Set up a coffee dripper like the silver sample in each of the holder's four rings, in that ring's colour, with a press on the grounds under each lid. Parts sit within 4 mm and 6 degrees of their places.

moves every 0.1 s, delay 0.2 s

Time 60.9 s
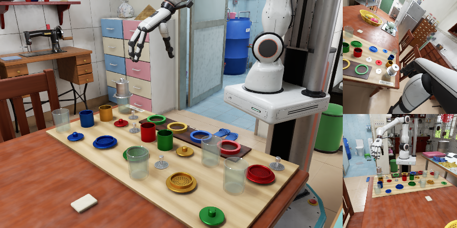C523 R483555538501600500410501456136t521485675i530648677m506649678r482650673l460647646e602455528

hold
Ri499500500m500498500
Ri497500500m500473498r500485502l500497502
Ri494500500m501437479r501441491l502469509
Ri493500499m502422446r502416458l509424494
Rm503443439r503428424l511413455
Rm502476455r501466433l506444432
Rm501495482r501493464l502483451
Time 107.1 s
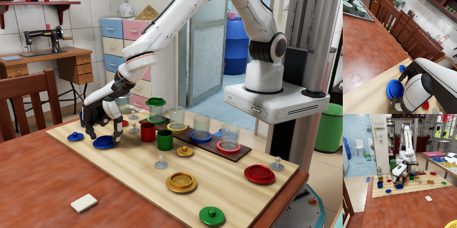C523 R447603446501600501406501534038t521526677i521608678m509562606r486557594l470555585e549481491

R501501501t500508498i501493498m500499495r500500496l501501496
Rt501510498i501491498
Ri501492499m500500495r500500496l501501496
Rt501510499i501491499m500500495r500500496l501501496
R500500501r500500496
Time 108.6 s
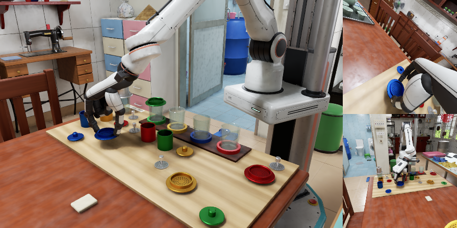C523 R449596446501600501406500534032t522530677i521604678m509562590r486559580l469559572e552477493

R547483505500504500500
R550487505500504499500
R551489504500504498500
R552490504501504498500
R552490505501504499500
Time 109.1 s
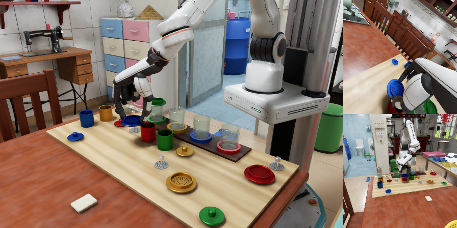C523 R473585447499600500409499541033t522530677i521604678m509564589r486561579l469559572e567466499

R552490505500504499500
R552490505500504498500
R550491505500503498500
R549492504500503498500
R544494504501503498500
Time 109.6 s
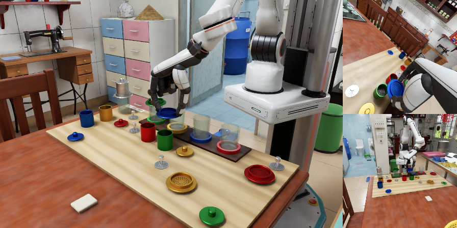C523 R501579449498600500412499547033t522530677i521604678m509564589r486561579l469559572e583459508

R536496504501503498500
R529499503
R523502502500501498500
R515504502
R509505501
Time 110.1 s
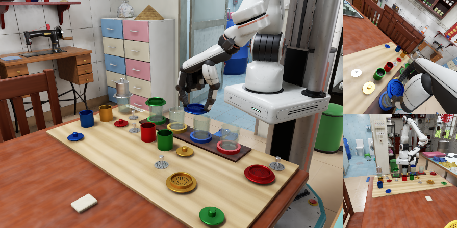C523 R522577451498600500414499551033t522530677i521604678m509564588r486561579l469559572e592456516

R505505501
R502504501
R500502501500500499500
R500501501
hold
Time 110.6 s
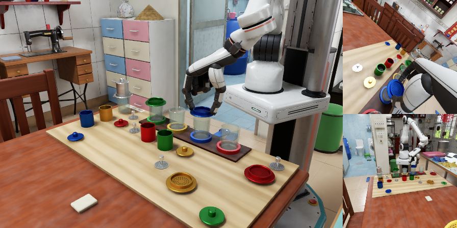C523 R525579451500600500414500552033t522530677i521604678m509564588r486561579l469559572e592456516

hold
R500501501501500500500
R499504501502500499500t500507499i501493499
R500507500t500502500i500498500
R500507501t500499500i500501500
R500505501t500499500i500501500
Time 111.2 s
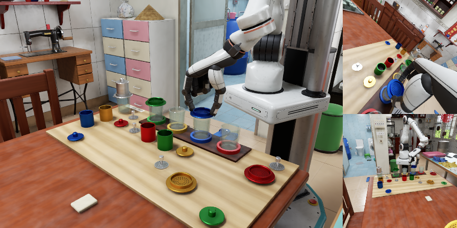C523 R525580451501600502414500552033t522530677i522604678m509564588r486561579l469559572e591456514

R500503501t500498500i500502500
Rt500498500i500502500
Rt500496500i500504500
Ri500503500m500500501r500500501l500500501
Rt500497500i500501500m500499507r500499502l500499502
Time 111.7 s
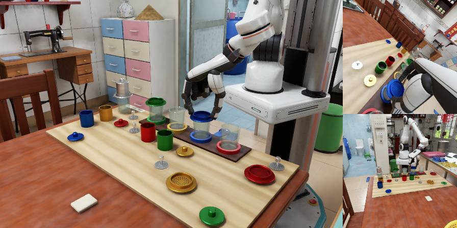C523 R525583451501600502414500552037t521528677i521607678m509564588r486561579l469559572e591457512

R500498501m500499508r500497509l501497507
R500491501m500499508r501498506l501496507
R501485500m500500508r501498509l501498508
R504482494m500499508r500499507l501499505
R509484486m500499506l501501504
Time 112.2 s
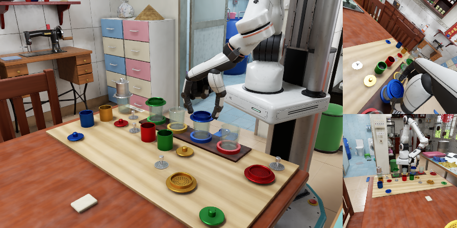C523 R525582451501600502414500552041t522524677i521609678m509563596r486558586l469556578e591456513

R517492474m500499504l501500503
R524501465500500500500r500500501
R527508460
R529511457
R529513457
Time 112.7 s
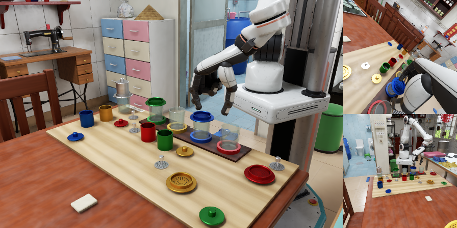C523 R532576440500600502414499552040t521524677i521609678m509561605r486557593l470556584e592457509

R529513457498500499500
R527514459
R527515459
R524517464498499500500
R520517471
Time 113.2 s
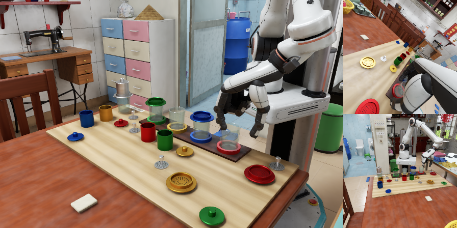C523 R548583416500600502415499552040t521524677i521609678m509561606r486557594l470555585e592464489

R514517479
R510516485
R505514492
R502511496
R501508500499500499500
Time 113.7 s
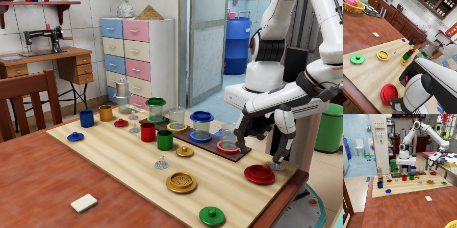C523 R557593401499600501414499552040t521524677i521609678m509561606r486557594l470555585e595473475

R500504501
R500502501
hold
hold
hold
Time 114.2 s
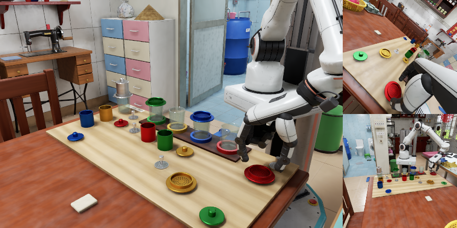C523 R558597400500600500414500552040t521524677i521609678m509561606r486557594l470555585e595475473

R499504501
R499508501
R500512501
R500513501t500504500i500498500
R500509501t500509500i500492500
R500504501t500507500
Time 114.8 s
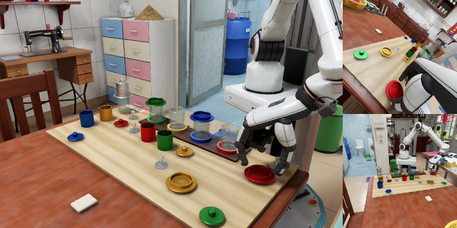C523 R558600400500600500414500552040t521524677i521609678m509561606r486557594l470555585e595476471

R500500501500500500500i500496500m500500499r500500499l500500499
Rt500507499i501494499m500500496r500500496l500500497
Rt501510498i501491498m500499495l501500496
Rm500500495r500500496l501501496
Rt501511498i501490499m500500495r500500496l501501496
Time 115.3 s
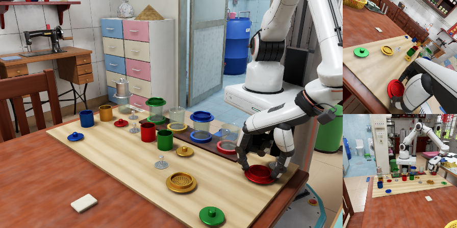C523 R558603400500600501414500552033t521529677i521605678m509562603r486557591l470555583e595477470

Rm500500495r500500496l501501496
R500499501m500500496r500501496
R500498501m500500496r499501496l500501497
R500497501m500500496r499501496l500501497
R500495501m500500496r499501496l500501497
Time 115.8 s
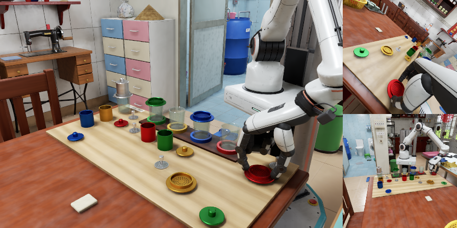C523 R558603400500600501414500552032t522530676i521604678m509561596r486557586l470557577e595477470

R500491502
R499481503m500501497r500502498l500501498
R498471504
R496463509
R494462516m500502499r499502499l500501499
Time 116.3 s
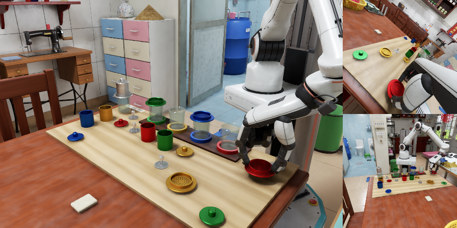C523 R558597400500600500414500552032t521530676i521604678m509562590r486559581l469559573e595475473

R491466524
R488472531
R485480538
R483487541
R484493539
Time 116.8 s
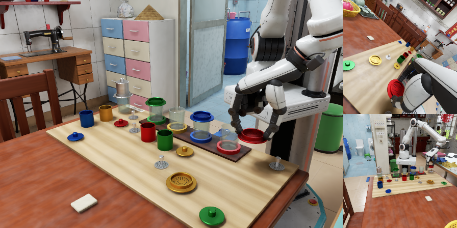C523 R553579412500600500414500551033t521530676i521604678m509564589r485561580l468560572e594465488

R486496534
R490500527
R492502521
R494504514
R496506509
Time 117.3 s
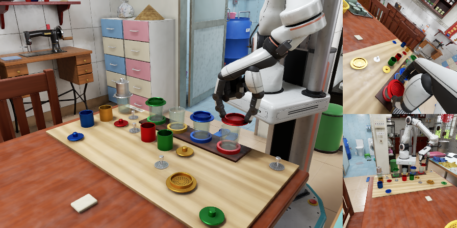C523 R546577430501600500414501551033t521530676i521604678m509564589r485561580l468560572e594458504

R498506505
R500504502
hold
R500500501
hold
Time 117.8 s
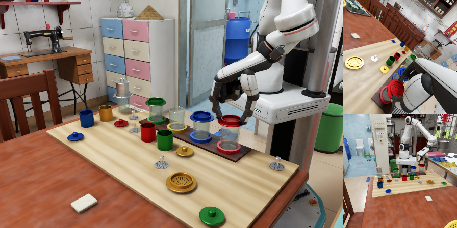C523 R545579433500600500414500552033t521530676i521604678m509564589r485561580l468560572e593458505

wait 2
R499502500
R499504500t501507499i501492499
R499506500t500502500i500497500
R500506501t500499500i500501500
R500505501t500499500i500501500
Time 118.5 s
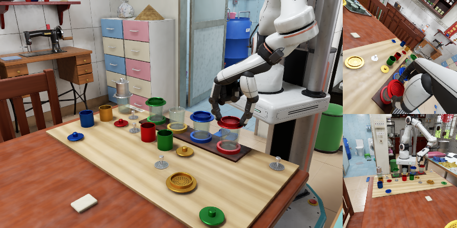C523 R544581433500600501414500552033t522530676i522604678m509564589r485561580l468560572e593458504

R500503501t500498500i500502500
Rt500498500i500502500
R500500501t500496500i500504500
hold
Rt500497500i500502500m500498507r500500504l500499502
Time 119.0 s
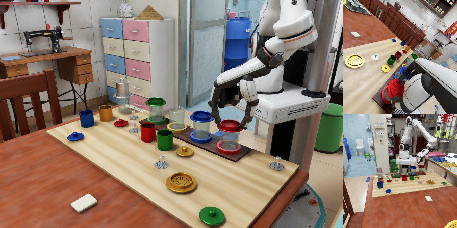C523 R544583433500600501414500552037t521527677i521607678m509564589r485561580l468560572e593459503

R500498501m500499508r501496508l501497507
R500492501m500499508r501498505l501495507
R499486500i500499500m499500509r501496506l501498507
R495483496m499499508r500498505
R490485490r500498505l501501504
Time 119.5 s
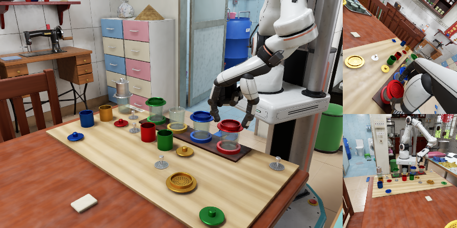C523 R544581433500600501414500552041t521524677i521610678m509563597r486558586l469556579e593459503

R482493480m500500503
R474502472r500500502l501500502
R470510468r500501502l500499502
R468514466
R467516464
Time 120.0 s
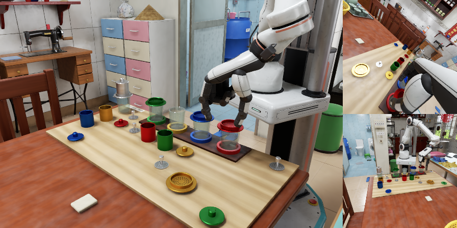C523 R535578422501600501414500552041t521524677i521609678m509562605r486556592l470556583e590461498

R467516464
R469515466
R469515468
R474515472
R479514477
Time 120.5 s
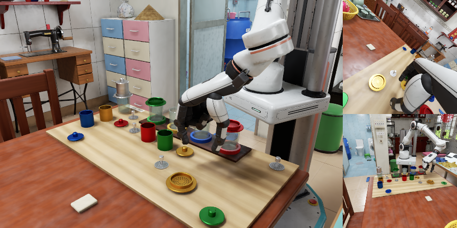C523 R517587403501600502415500552041t521524677i521609678m509562605r486557593l469555585e580473478

R485512483
R488510488
R492509492
R496508496
R499505499
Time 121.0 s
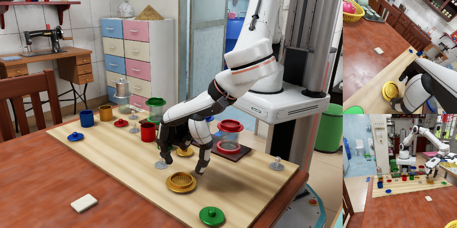C523 R507594393501600502414500552041t521524677i521609678m509562605r486557593l469555585e574485467

R500503501
R500501501499500501500
R501500501
R501499501
hold
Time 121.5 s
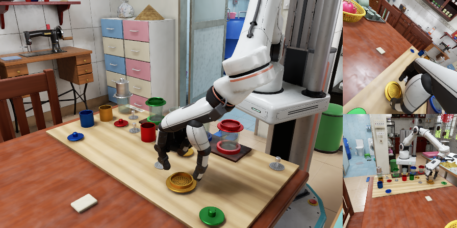C523 R507597392500600500414500552041t521524677i521609678m509562605r486557593l469555585e573487465

hold
R500503501500500499500
R500508502
R500511502
R500512501500500500500t500504500i500497500
R500509501t500509500i500491500
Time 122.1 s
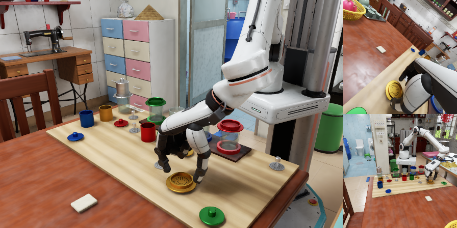C523 R507600392501600501414500552041t521524677i521609678m509562605r486557593l469555585e573488465

R500504501t500502500i500498500
Rt500506499i500494499m500500498r499500499l501500498
R501500501t501509498i501491498m500500495r499500496l501501496
Rt501510498i501490498
Rt501510499i501490499m500500495r500500496l501501496
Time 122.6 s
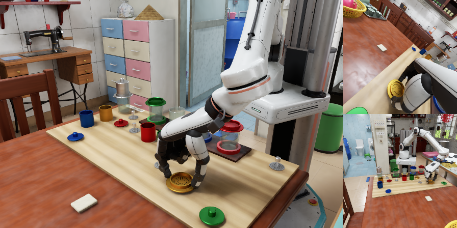C523 R506603392501600501414500552034t521528676i521605678m509562604r486557593l470555584e572490464

Rt500509499m500500496r500501496l501501496
Rm500500496r500501496
R501499501m500500496r500501496l500501497
R501498501m500500496r500501496l500501497
R501497502m500500496r500501496l500501497
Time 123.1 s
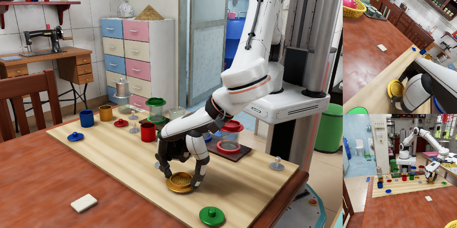C523 R506603392501600501414500552033t521529676i521604678m509562597r486557586l470557578e572490464

R500494502m500500496r500501496l500501497
R500490502
R500482505m500501497r499502498l500501498
R500474511
R500471521
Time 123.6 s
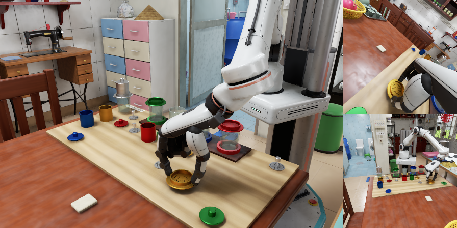C523 R507600392501600501414500552033t521529676i521604678m509562591r486559581l469559573e572489464

R500474532m500501499r500502499
R500477541
R500480547
R499483551
R500486551
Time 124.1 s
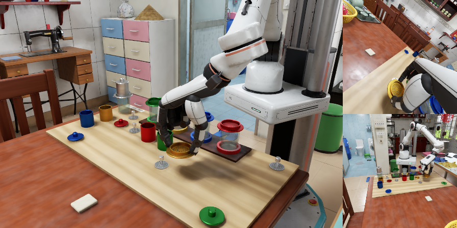C523 R506587408501600500414501551033t521529676i521604678m509564589r486561579l469559572e575476477

R500487552
R499487552
R499486552
R500487551
R500488551501500501500
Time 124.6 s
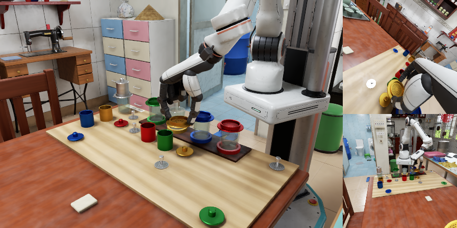C523 R506579435501600499414501551033t521529676i521604678m509564589r486561579l469559572e581462498

R499490549
R499493544
R499498536
R500503528
R500507520
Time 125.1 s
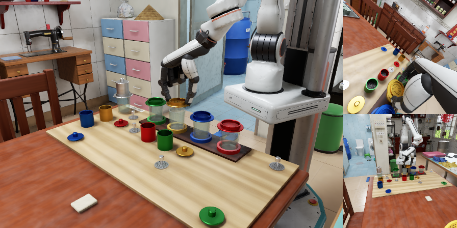C523 R506574461500600499414501551033t521529676i521604678m509564589r486561579l469559572e590456518

R500509511
R500509506
R499507503
R500504501
R500502501
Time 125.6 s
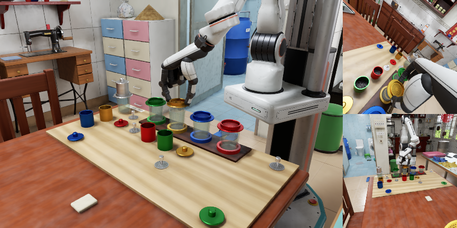C523 R506579469500600500414500551033t521529676i521604678m509564589r486561579l469559572e592455522

hold
R500500501
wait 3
R500502500501500500500
R499504499502500500500t500507499i501493499
R499506499t500502500i500498500
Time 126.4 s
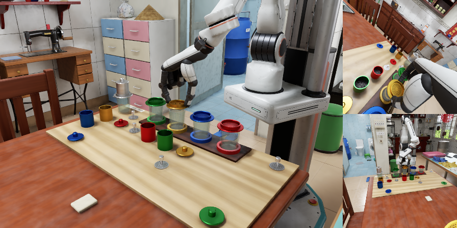C523 R506580469500600500414500551033t521529676i521604678m509564589r486561579l469559572e591455521

R500506500t500499500i500501500
R501505501t500499500i500501500
R500503501t500498500i500502500
R500501501t500498500i500502500
Rt500496500i500504500
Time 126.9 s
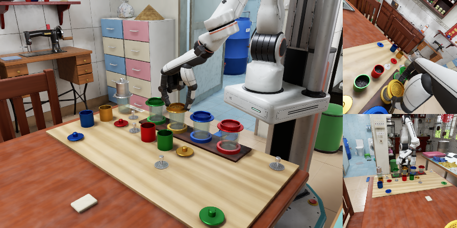C523 R506583468500600502414499551036t521528676i521605678m509564589r486561579l469559572e589456518

Rm500499504r500499502l500499502
Rm500498509r500495505l500500504
R500498500m500498512r500499507l500498506
R500492501m500499510r500499505l502496506
R499485501t500501500i500499500m500500508r500499510l502497508
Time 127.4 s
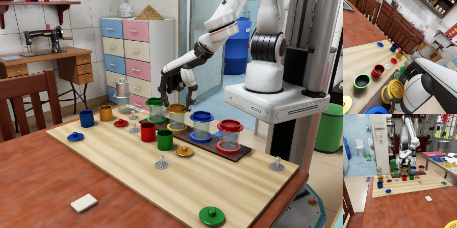C523 R506583468500600502414499551041t521524676i521610678m509563593r486559582l468559574e589456518

R493480502t500506500i500495500m500500504r500498507
R484479503t500502500i500498500m500500503r500499506
R470486506
R458494508l500500501
R451501510
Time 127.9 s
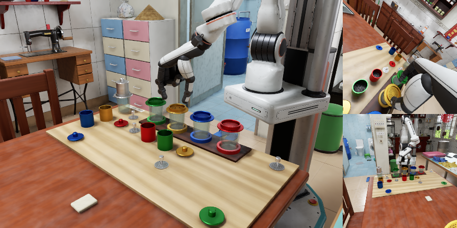C523 R502575469500600502414499551035t521527677i521607678m509561605r486557593l470555584e591455521

R448504510
R449507509
R449507509
R448507510499501502500
R448507510
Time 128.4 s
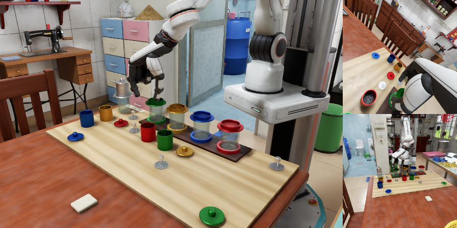C523 R477576473502600502414501551037t521526676i521608678m509561605r486557594l470555585e578458514

R449508510
R449508510
R450507509
R452507508
R458508508499500503500
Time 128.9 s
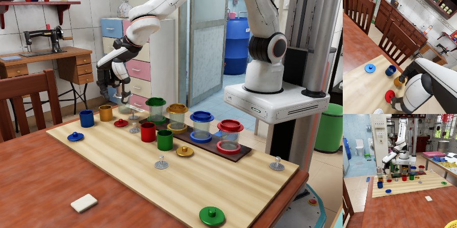C523 R448581479502600501415501552037t521526676i521608678m509561605r486557594l470555585e559467508

R463509507
R472508505
R479508503
R487508503
R492508502
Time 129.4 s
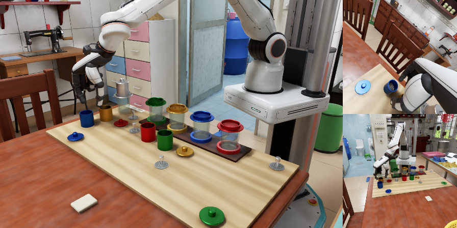C523 R426586483501600500415501552037t521526676i521608678m509561605r486557594l470555585e544477506

R497505500
R500504500
hold
R501501500
hold
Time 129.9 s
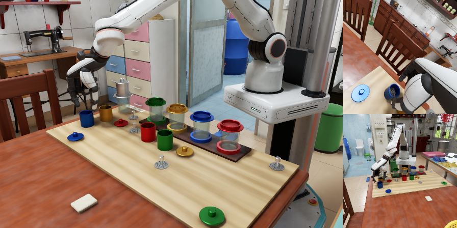C523 R422589483500600500415500552037t521526676i521608678m509561605r486557594l470555585e540481506

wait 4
R501499500
hold
hold
hold
R500503500500500499500
R500509500t500503500i500496500
R501516501500500499500t500509500i500491500
